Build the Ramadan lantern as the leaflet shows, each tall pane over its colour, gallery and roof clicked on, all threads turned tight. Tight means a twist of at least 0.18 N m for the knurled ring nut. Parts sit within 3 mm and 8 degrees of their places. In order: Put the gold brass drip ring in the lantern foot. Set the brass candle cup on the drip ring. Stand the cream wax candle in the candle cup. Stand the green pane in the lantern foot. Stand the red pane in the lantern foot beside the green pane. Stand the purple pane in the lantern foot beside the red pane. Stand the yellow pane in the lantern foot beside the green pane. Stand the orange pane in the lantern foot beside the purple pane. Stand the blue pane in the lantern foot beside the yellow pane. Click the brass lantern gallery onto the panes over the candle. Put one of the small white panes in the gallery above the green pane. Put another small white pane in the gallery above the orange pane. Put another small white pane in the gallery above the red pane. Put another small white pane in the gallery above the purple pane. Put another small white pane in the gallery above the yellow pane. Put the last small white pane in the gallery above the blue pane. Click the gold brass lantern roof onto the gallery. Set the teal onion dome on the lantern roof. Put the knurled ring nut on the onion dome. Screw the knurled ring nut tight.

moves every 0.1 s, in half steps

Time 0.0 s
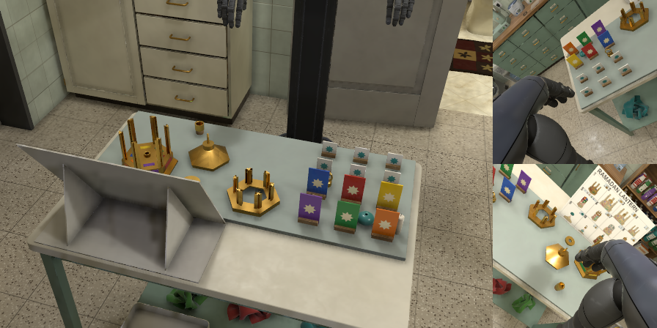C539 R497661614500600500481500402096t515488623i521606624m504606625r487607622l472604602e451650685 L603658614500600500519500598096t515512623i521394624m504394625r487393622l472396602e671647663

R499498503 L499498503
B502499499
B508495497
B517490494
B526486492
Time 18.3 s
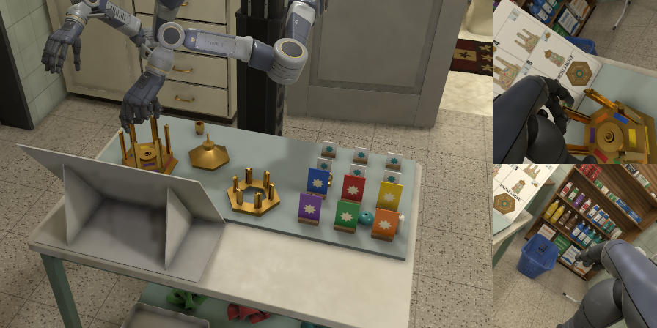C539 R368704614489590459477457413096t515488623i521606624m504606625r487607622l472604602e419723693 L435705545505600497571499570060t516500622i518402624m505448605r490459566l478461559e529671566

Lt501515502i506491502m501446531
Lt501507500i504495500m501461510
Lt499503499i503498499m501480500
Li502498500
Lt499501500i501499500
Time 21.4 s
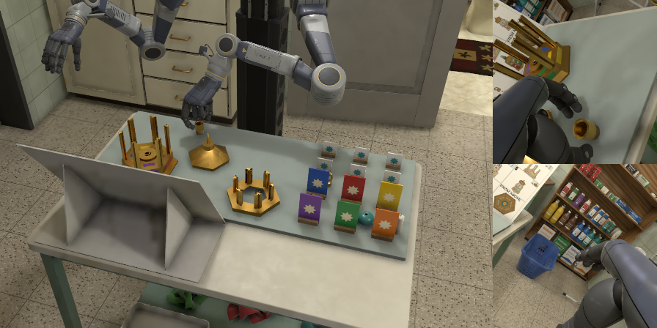C539 R368704614489590459477457413096t515488623i521606624m504606625r487607622l472604602e419723693 L468732585505600494580500560042t515482624i523425625m506425625r490460566l479461559e558692571

L503514501m500512500
L503508501t500495499i500502499m500502499
Lt502479494i499510497m499509496r500500498l500500498
Lt504464484i498518494m499517492r500500497
L501500502t506455475i497524491m499523489r500500497l500500497
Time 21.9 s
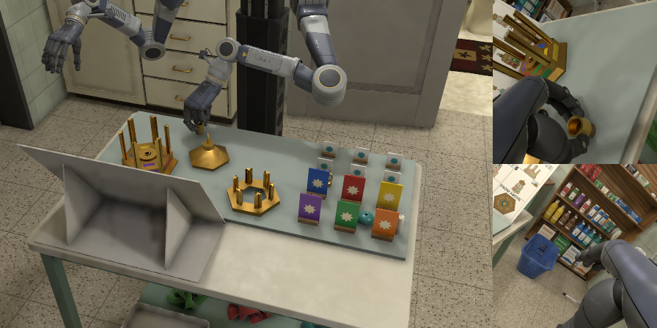C539 R368704614489590459477457413096t515488623i521606624m504606625r487607622l472604602e419723693 L468734585504600494580500560018t516469623i524436624m506435624r490460564l479461558e558693572

Lr500500497
Lt505459478m499522490r500500497l501499498
L500498500t504464482i497519493m499520491r500500497l501499498
L502492499t503471487i497515495m501515494r500500497l501499498
L502484499t502476491i497512497m502511496l500500498
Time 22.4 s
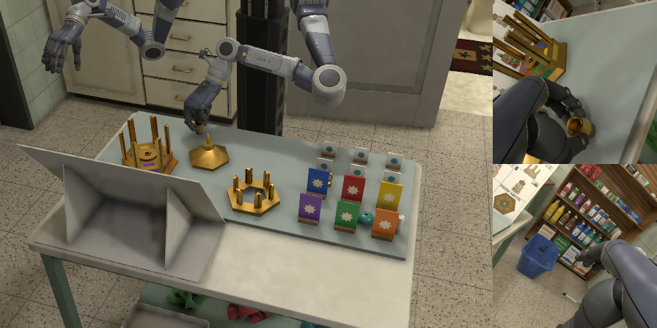C539 R368704614489590459477457413096t515488623i521606624m504606625r487607622l472604602e419723693 L468734585505600494580500560016t516468623i525436625m504437624r490460560l479460554e558693571

L500474500t501482494i497509497m502508497r500499497l500500498e495486491
L500464500t500487496i498508497m501507497l500500498e491480489
L493446493t500493498i498505498m501504498r500499498l500499498e483472484
L486428481500498500500t500496499i499503499m501502499r500499498e474462481
L471420461t500493498i498504499m501504499e466454479
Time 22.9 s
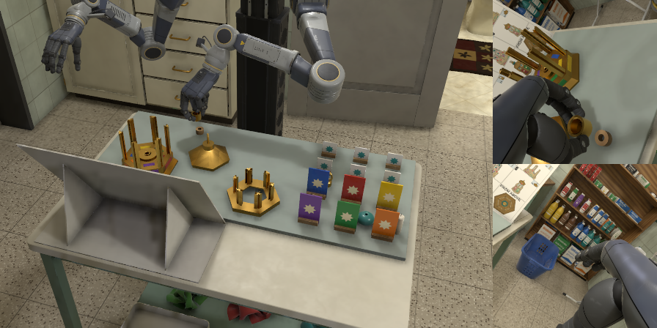C539 R368704614489590459477457413096t515488623i521606624m504606625r487607622l472604602e419723693 L466721582504600494579500561020t515470624i524435625m506436625r490458557l478459551e554686568

L458420446500498500500t501487496i498507498m500506498r499498499e461454479
L448428435500496500500t502483495i498509498m500508497e456454482
L444438429500496500500t502482495e452456487
L441446424498496501500t502482494i498510497e454460491
L440454422499496503500t502480493i498511496m500510496e450462495
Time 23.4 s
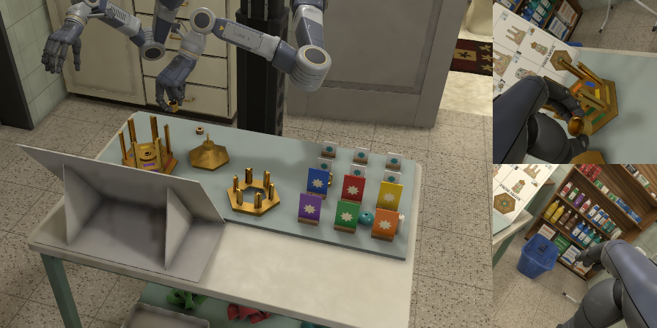C539 R368704614489590459477457413096t515488623i521606624m504606625r487607622l472604602e419723694 L453705567505600495578499563019t515470624i524435625m506436625r490457556l478459551e542674564

L441462424499496503500i498512496e452466499
L445472426498496501500t502478492i498512496m500511495
L453486435498496501500
L462498450t502479493m500510496
L480508472498498501500t502480493
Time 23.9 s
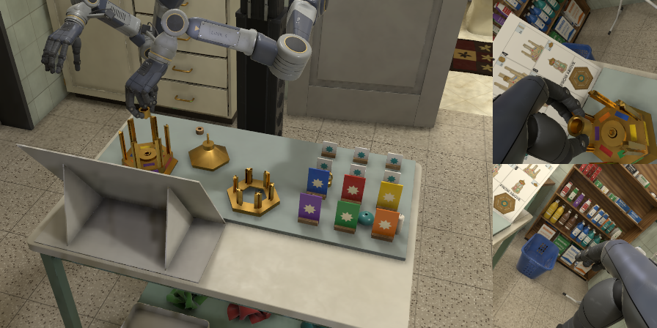C539 R368704614489590459477457413096t515488623i521606624m504606625r487607622l472604602e419723694 L436697546505600495575499566018t515469624i524436625m506436625r490457556l478459551e529667565

L495514489t502481494i498511497m500509497
Lt502484495i498509497m500507497
L504504500t501488497i498507498m500506498
L503500501t501489497l500499500
Li499507498m500505498
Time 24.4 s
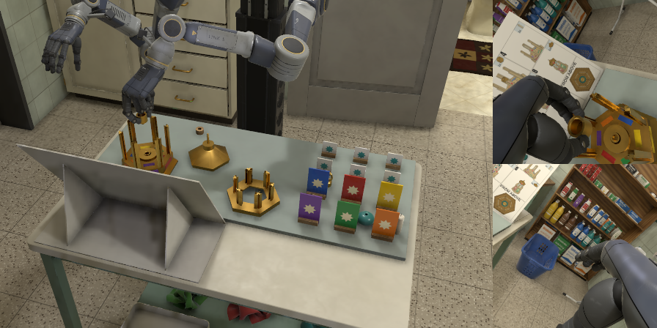C539 R368704614489590459477457413096t515488623i521606624m504606625r487607622l472604602e419723693 L435699544505600495575500566019t515470624i523435625m506436625r490457556l478458551e529668565

L503500501
L504510502499500503500
L506522501499500506500
L506540501501500506500e517526501
L506554501501500506500e515530502
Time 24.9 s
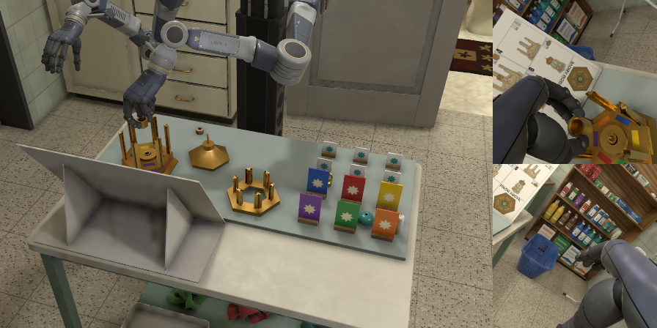C539 R368704614489590459477457413096t515488623i521606624m504606625r487607622l472604602e419723694 L435705545502600495575502566019t515470624i524436625m506436625r489457556l478458551e531672565

L504558502e510532505
L502556503e504530507
L503548501e503522505
L503540501
L503530501
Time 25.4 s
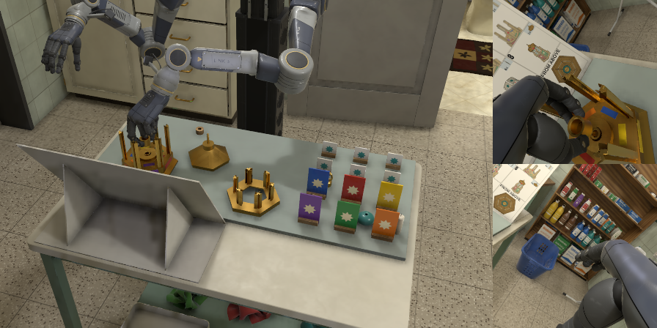C539 R368704614489590459477457413096t515488623i521606624m504606625r487607622l472604602e419723694 L435719545501600495575503566019t515470624i524436625m506436625r489457556l478458551e533679567

L504524502
L503514501
L503508501
L503506501
L503506501
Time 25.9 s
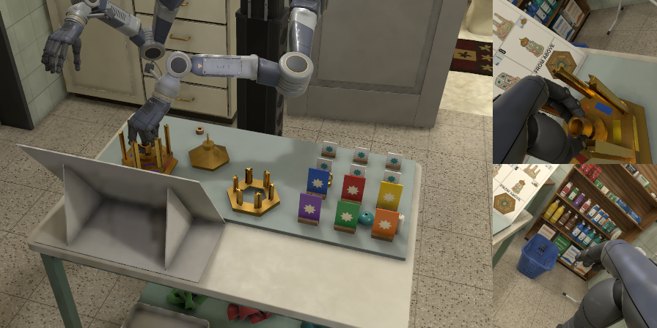C539 R368704614489590459477457413096t515488623i521606624m504606625r487607622l472604602e419723694 L435724544500600495575503566019t515470624i524436625m506436625r489457556l478458551e534682567

L503506501
L504504502
L504504502
L503504501t502487496
L501506502
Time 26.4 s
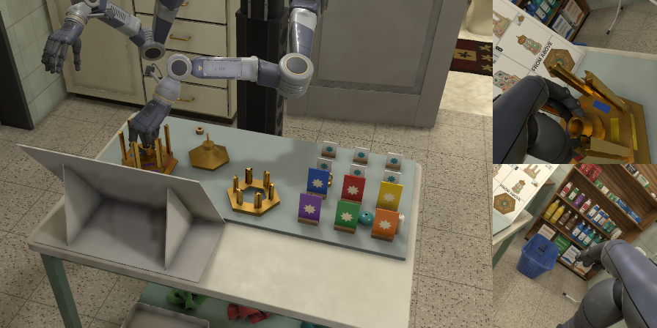C539 R368704614489590459477457413096t515488623i521606624m504606625r487607622l472604602e419723694 L435725544500600495575503566019t515470624i524436625m506436625r489457556l478458551e534683568

L501506502t501491497i498506498m500504498
L503504501t500497499i499502499m500501499
Lt500501500i500499500m500499500
Lt500502500i500498500m500498500
Lt500503500i500497500m500497500
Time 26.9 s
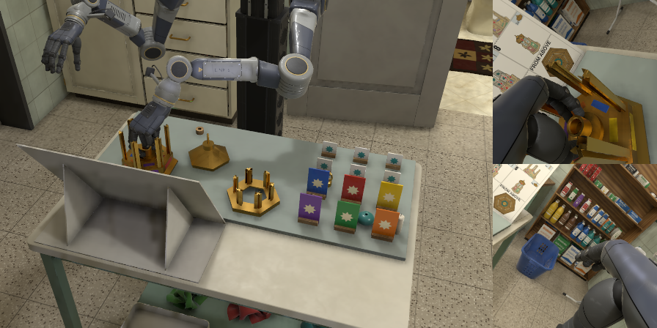C539 R368704614489590459477457413096t515488623i521606624m504606625r487607622l472604602e419723693 L435726545500600495575503566024t515473624i524433625m506434625r489457556l478458551e534683568

Lt500504500i500496500m500496500
Lt500508500i500492500m500493500r500502503l501502503
Li500494501m500494501r500501503l500501503
Lr500502506l500501504
Li500499500r500501504
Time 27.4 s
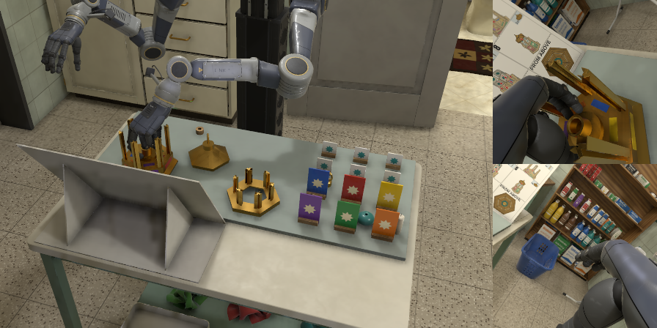C539 R368704614489590459477457413096t515488623i521606624m504606625r487607622l472604602e419723693 L435727544501600495575503566039t515480624i524426626m506426625r490459561l478459555e534683568

L501494502m501499500r500500502l501502504
L503486501t500500501r500500502
L503468501l501501503
L503448501r500500502
L502430503r500500502e494464490
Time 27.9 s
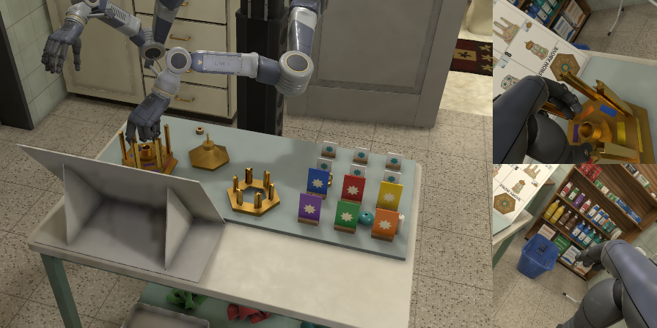C539 R368704614489590459477457413096t515488623i521606624m504606625r487607622l472604602e419723694 L435718544500600495575503566040t515481625i524426625m507426625r490459564l479461559e533681567

L502418503t500497500i500502500m500503500r500501502e493454488
L509422499500498500500t501493499m500503499
L520434495500494500500t500498500i500501500m500502500
L546448483500488500500t500493498i500503499m500503499
L575458473500482500500t500502500i500502500m500500501
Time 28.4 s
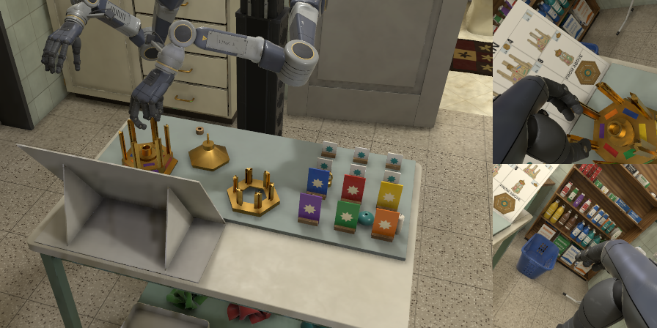C539 R368704614489590459477457413096t515488623i521606624m504606625r487607622l472604602e419723694 L442701542501600495570503571030t515474624i524429625m507429625r490460566l479461559e535672564

L594468466500478500500t500502500e565488491
L602478463502476499500i500500501e570492495
L605484464501474497500e573498500
L603488465501474497500e570500504
L602492463502474499500e568504507
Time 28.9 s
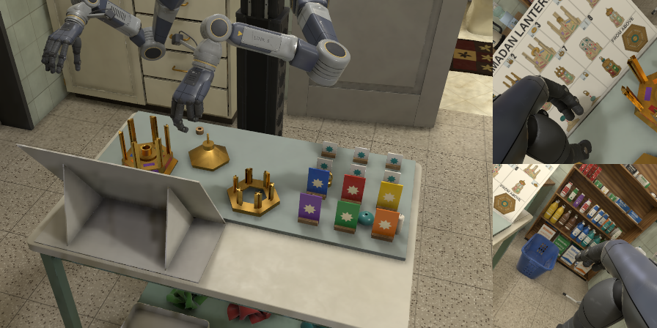C539 R368704614489590459477457413096t515488623i521606624m504606625r487607622l472604602e419723694 L469695531503600495552503585034t515478624i524429626m507428626r490460566l479461559e554670563

L603494462500474500500e566506511
L603496462499474498500e563508515
L603498462501476497500e563506518
L603500462502476499500e559504520
L605502464502474499500e556506522
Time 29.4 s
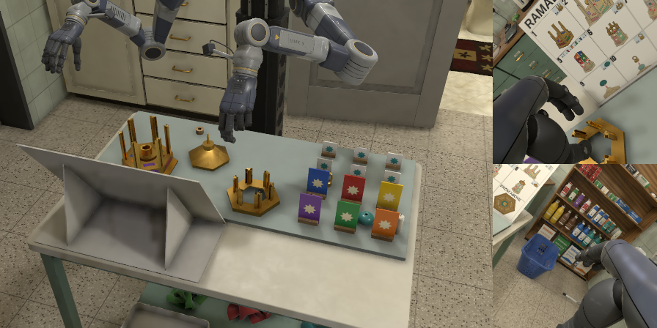C539 R368704614489590459477457413096t515488623i521606624m504606625r487607622l472604602e419723693 L497695520504600497530502595034t515478624i524429626m507428626r490460566l479461559e572672567

L605504464499474498500e552508524
L602504463499474498500e547504523
L602504463500474500500e546506526
L602506463500474500500e541504524
L603508462502476499500e536506525
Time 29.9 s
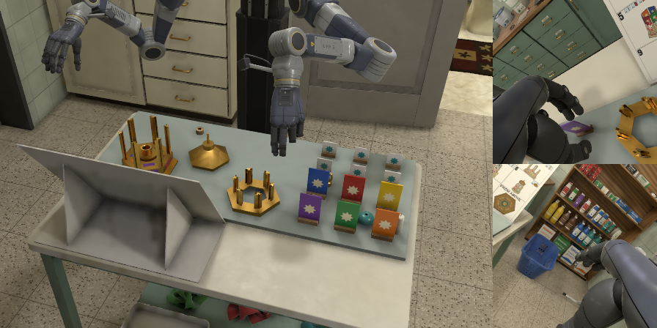C539 R368704614489590459477457413096t515488623i521606624m504606625r487607622l472604602e419723694 L525697509505600498506501600034t515478624i524429626m507428626r490460566l479461559e586674574

L602508463501476497500e534504524
L602510463499474498500e526502519
L602512463499474498500e523504519
L602514463500474500500e519502516
L602516463500474500500e518498515
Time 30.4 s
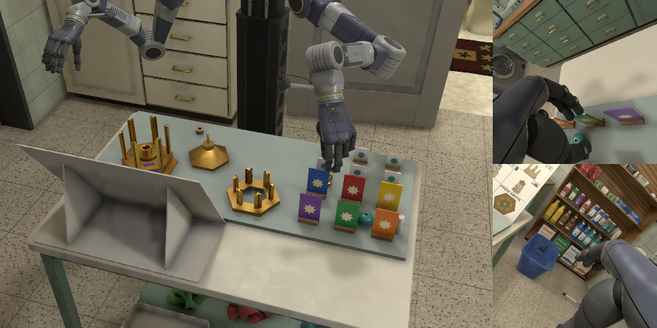C539 R369704614489590459477457413096t515488623i521606624m504606625r487607622l472604602e419723693 L553701498506600500481501598034t515478624i524429626m507428626r490460566l479461559e594675580

L600518464500474500500
L600518464499476498500
L600522464499476498500
L598526465500476500500e499498498
L592530467500476500500e496492493
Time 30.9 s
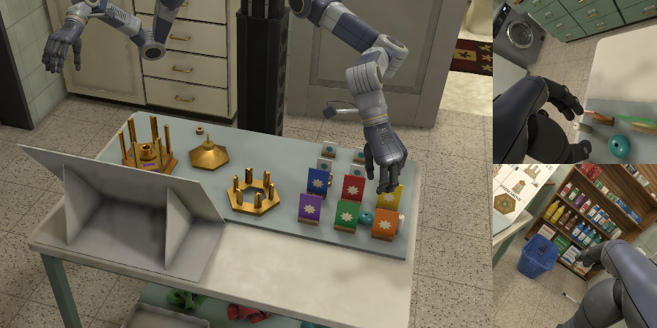C539 R369704614489590459477457413096t515488623i521606624m504606625r487607622l472604602e419723694 L577706488505600502461500592034t515478624i524429626m507428626r490460566l479461559e596675581

L589534469499478498500
L570540476499482498500
L549542484499488498500
L524534493499494498500
L508524498
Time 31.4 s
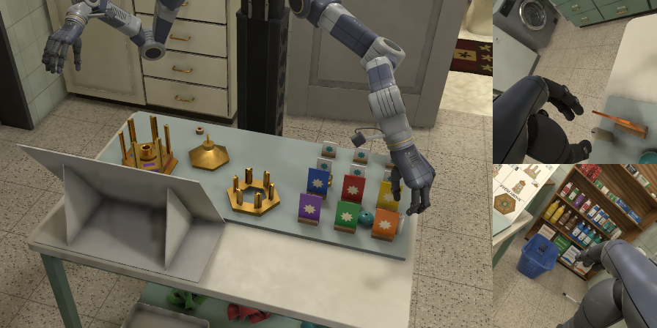C539 R369704614489590459477457413096t515488623i521606624m504606625r487607622l472604602e419723694 L594717482506600504449500586034t515478624i524429626m507428626r490460566l479461559e593676580

L500512500
hold
hold
L499498503
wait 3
L498498504
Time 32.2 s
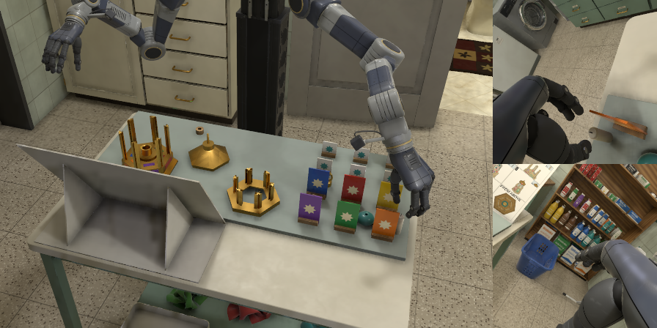C539 R369704614489590459477457413096t515488623i521606624m504606625r487607622l472604602e419723694 L594719481506600503449500586034t515478624i524429626m507428626r490460566l479461559e593677580

hold
hold
hold
L499512503500498500500
L500528504
L500538504
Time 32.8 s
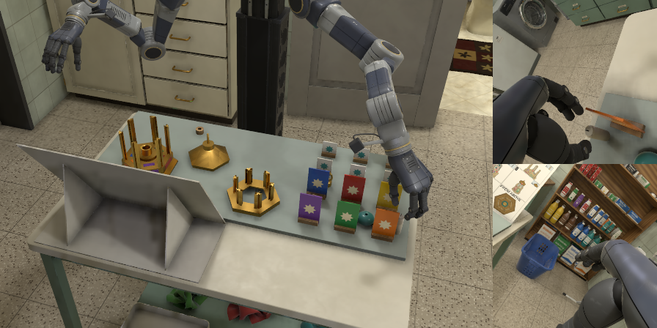C539 R369704614489590459477457413096t515488623i521606624m504606625r487607622l472604602e419723694 L594722482506600503448500585034t515478624i524429626m507428626r490460566l479461559e593679580

L499538503t500496501i500505500m500505500
L499530503t500489501i500512500m500512500
L499518503t500496500i500504500m500504500
L501508502t501484496i499509498m499508497r500500499l500500499e499498498
Lt500495499i500503499m500504499r500500501l500500501e500494496
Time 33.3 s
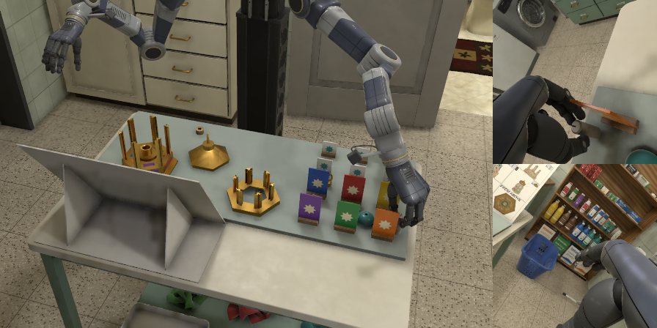C539 R369704614489590459477457413096t515488623i521606624m504606625r487607622l472604602e419723694 L594729482506600503448500585016t515468624i524438625m506437625r490460566l479461559e592682581

L501500502t501485495i499509497m499509497r500500499l500500499
L499498503500500500500t503472487i497516494m499514493r500500497l501499498
Lt505463480i496519492m499517491
L498498501t504468484i497518493m500515493r500500497l501499497
L498496501t504471486m500514493r500500497
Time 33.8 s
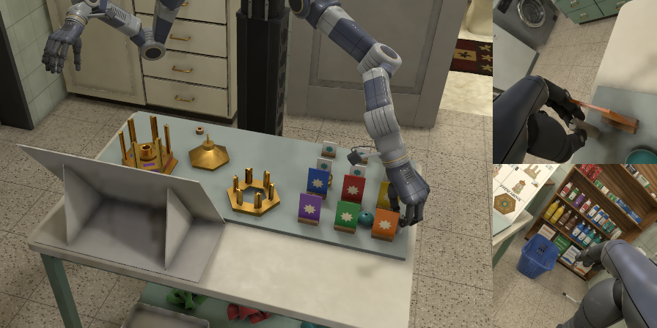C539 R369704614489590459477457413096t515488623i521606624m504606625r487607622l472604602e419723694 L594729482506600504448500585008t515463623i523439625m506440624r490460563l479460557e592681581

L499490503t503474488i498517493m499513494l500500498
L499482503t503478491i497514495m499512495r500500497l500500498
L499472503t502482493i497511496m500509496l500500498
L498458504t502485495i498510497m500508497r500499497l500499498
L490436506500502500500t501487495i498509497m500506497l500499498
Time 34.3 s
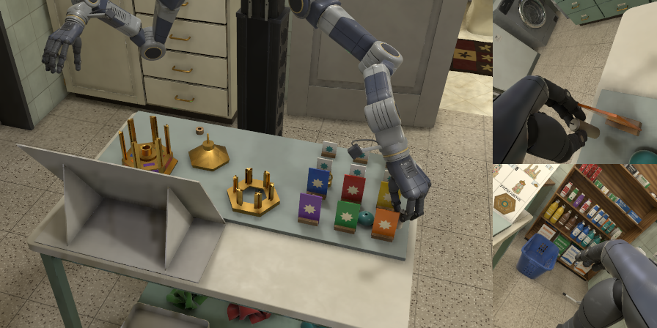C539 R369704614489590459477457413096t515488623i521606624m504606625r487607622l472604602e419723694 L593723482506600503448500585009t515464623i523440625m506441625r490460558l478460553e593679580

L479416511500506500500t501488496i499509497r500499498l500499498
L461406517500510500500t501489496i499508497m500505498r500499499e511464498
L445408522500514500500t501487496i499509497e510460496
L431418529502518499500t502484494i498509497m500507497r500498499
L419428533502520499500t502482493i498510496
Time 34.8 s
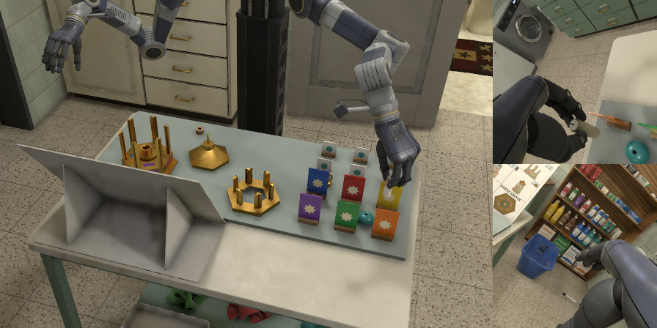C539 R369703614489590459477457413096t515488623i521606624m504606625r487607622l472604602e419723693 L582700487507600503457501590009t515465623i524440625m506441625r490458556l478459551e596670580

L412440536501522502500t502481493i498511496m500509496
L405450537501524502500e496482493
L402458539501524502500i497512496m499509496
L400466540500524500500
L398470540500526500500t502483494i498511497m499508497
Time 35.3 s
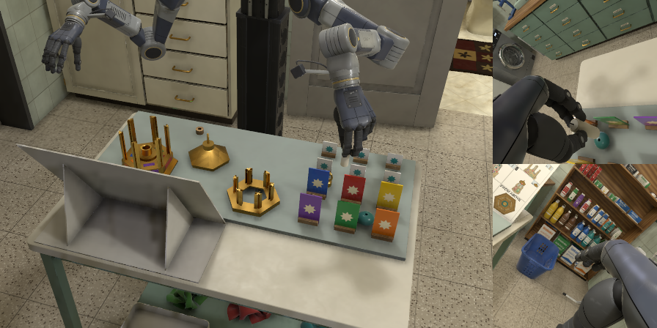C539 R369704614489590459477457413096t515488623i521606624m504606625r487607622l472604602e419723693 L556687497507600501478501598009t515464623i524440625m506441624r490457556l478459551e594667578

L398476540503526501500e476488480
L398480540503526501500t502484494i498510496m500507497e473488479
L399484541500526500500t502486496i498509497m500506498e466490476
L397488542500526500500t502488496i498508497m500505498e461494475
L397490542501526502500t502489496i498507497e459496476
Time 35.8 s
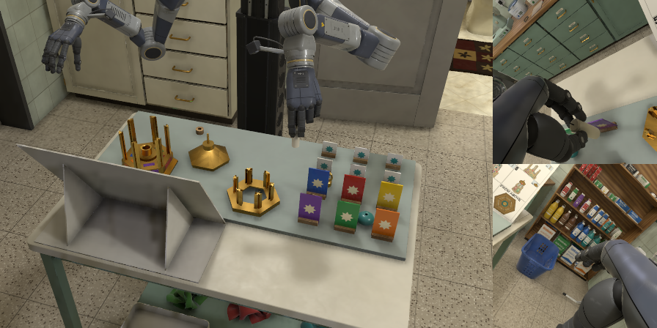C539 R369704614489590459477457413096t515488623i521606624m504606625r487607622l472604602e419723694 L528683508508600500503500600009t515465624i524440625m506441625r490457556l478459551e586665572

L396492541501526502500t502490497m500504498e454494474
L398496540500526500500t501491498i499507498e452494476
L397500542500526500500t502487496i499509498m500505498e445496475
L397500542501526502500t502484494i498510497m500506497e444498478
L399502541501526502500t502486495i498509497m500505498e441498480
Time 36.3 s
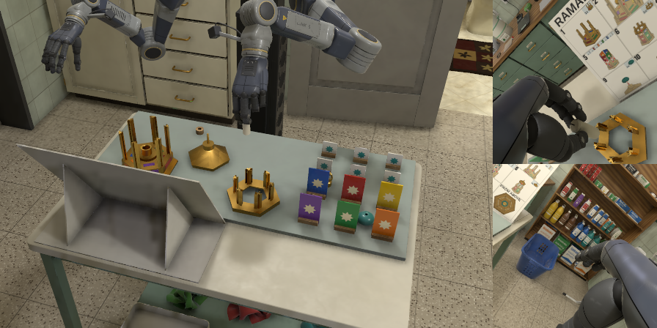C539 R368704614489590459477457413096t515488623i521606624m504606625r487607622l472604602e419723693 L499682519507600498527500596009t515465624i524441626m506441625r490457556l478459551e572663566

L399504541500526500500t501489496i498507497m500504498e437498482
L398506540500526500500t501490497m500503499e434498484
L398508540498526501500t501491498e433500487
L399510541498526501500t501489497e435498490
L399510541501526502500t501487496m500504498e433498494
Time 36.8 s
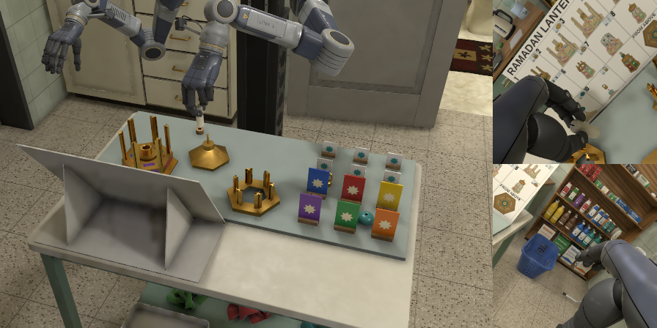C539 R368704614489590459477457413096t515488623i521606624m504606625r487607622l472604602e419723694 L471684530507600496550500587010t515466624i523440625m506441625r490457556l478459551e554662562

L399512541501526502500t501488496e431500498
L400518540500526500500i499507498
L405520540500524500500t502490497m501503499
L410520537499524503500
L426520532499520503500e445506510
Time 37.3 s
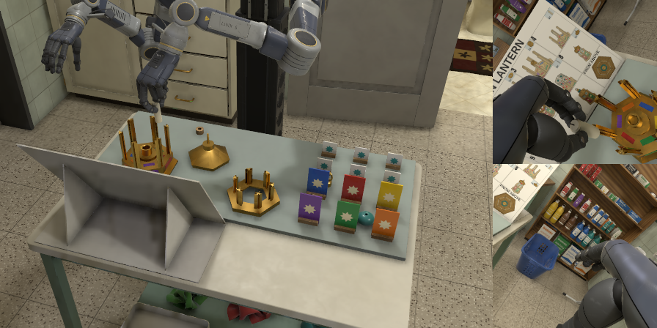C539 R368704614489590459477457413096t515488623i521606624m504606625r487607622l472604602e419723694 L443689541506600495569499572010t515465624i524440625m506441625r490457556l478459551e534663563

L445518525498514501500t501491497e459500509
L469518514498508501500i499507498
L487516506501504502500t500492498m500503499
L499508503501502502500i499506498
hold
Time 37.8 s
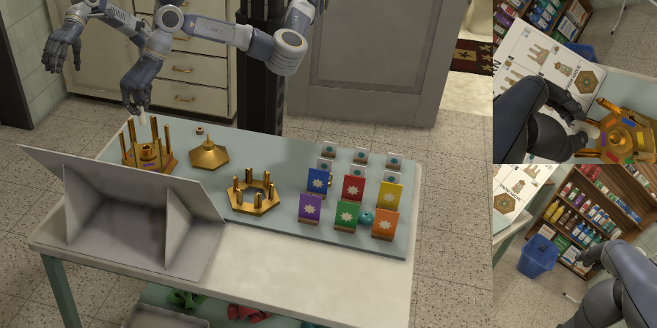C539 R368704614489590459477457413096t515488623i521606624m504606625r487607622l472604602e419723694 L435694545505600495575499567010t515466624i524441625m507441625r490457556l478459551e528664565

L503498501t501493498m500502499
Lt501494498i499504498
L503500501t501495499i499504499m500501500
L506510501499500503500t502494498r500500501
L507524500499502506500t502491497i498506498m500503499
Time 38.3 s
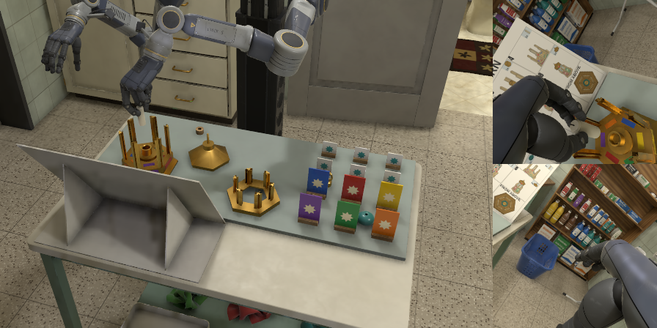C539 R368704614489590459477457413096t515488623i521606624m504606625r487607622l472604602e419723694 L435695545504600495575500567011t515466624i524440626m507440625r490457556l478459551e528665565

L507540500500502504500
L506552501t501493498i499506498r499500499
L503552501t501491497
L501544502t501489496i499507497m500504498
L503534501e504514502
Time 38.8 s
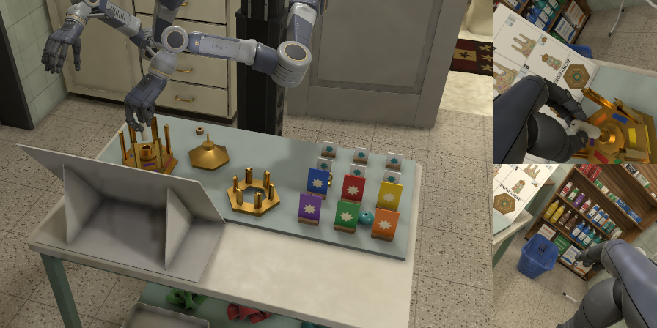C539 R368704614489590459477457413096t515488623i521606624m504606625r487607622l472604602e419723694 L435707545502600495575501566010t515465624i524440625m507441625r489457556l478459551e531673566

L504526502e506508501
L504516502t502484495i498509497m499506497
L504510502t503480493i497511497m499508497
L503508501t503479492i497512496m499509496
L501506502t503481492m500508496
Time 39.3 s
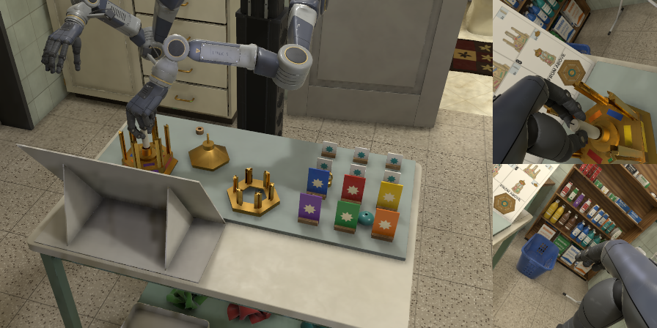C539 R368704614489590459477457413096t515488623i521606624m504606625r487607622l472604602e419723693 L435712545502600495575501566009t516464623i523440625m506441625r489457556l478459551e532675566

L501506502t502483494i498512496m500507497
L503506501t502485495i499511496m500506497
L503508501t501486495m500505498
L503510501t501488496i498509497
L502510503t501489496m500504498
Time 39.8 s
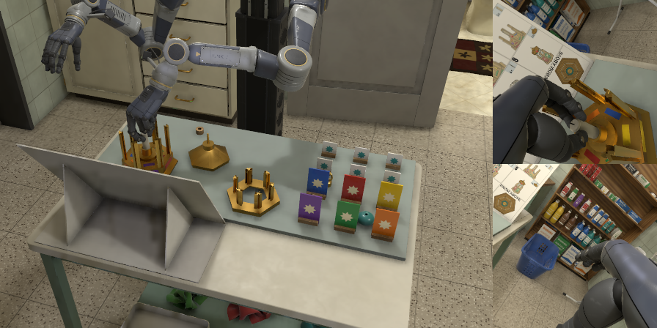C539 R368704614489590459477457413096t515488623i521606624m504606625r487607622l472604602e419723693 L435715544502600495575501566009t516465624i524440625m506441625r489457556l478459551e532677566

L504508502t501490497
L503506501m500503499
L503504501t501491497i499506498
L501504502t500497499i500502499m500501499
Lt500501500i500499500m500499500
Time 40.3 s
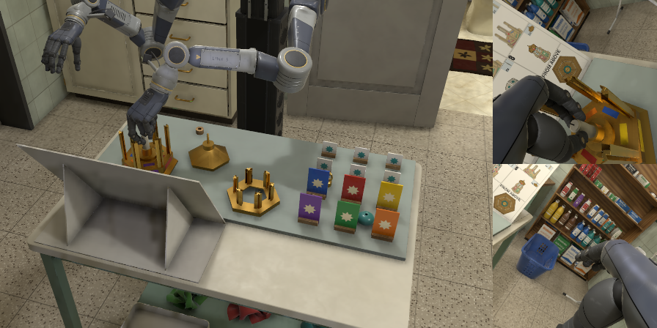C539 R368704614489590459477457413096t515488623i521606624m504606625r487607622l472604602e419723693 L435717545502600495575502566010t515466624i523440625m506441625r489457556l478459551e532678567

Lt500502500i500498500m500498500
Lt500503500i500496500m500496500
L503500501t500504500i500496500m500495500
Lt500507500i500493500m500493500r500500503l500501501
Lr500501504l501502505
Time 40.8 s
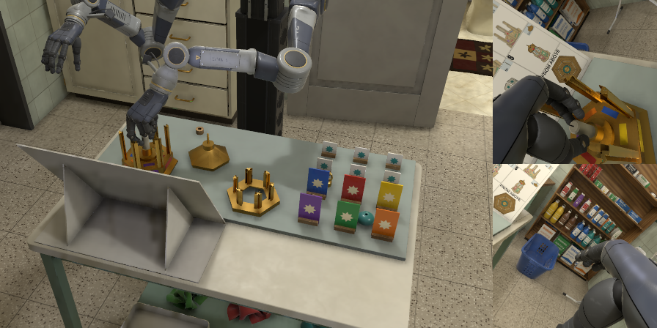C539 R368704614489590459477457413096t515488623i521606624m504606625r487607622l472604602e419723693 L435717545502600495575501566022t515471624i523434625m506435625r489457557l478459551e532678567

L504498502m500496501r501502507l501501504
hold
L503492501r500499503l500500502
L503482501t500501501r500500502
L503466501r500500502l500500502
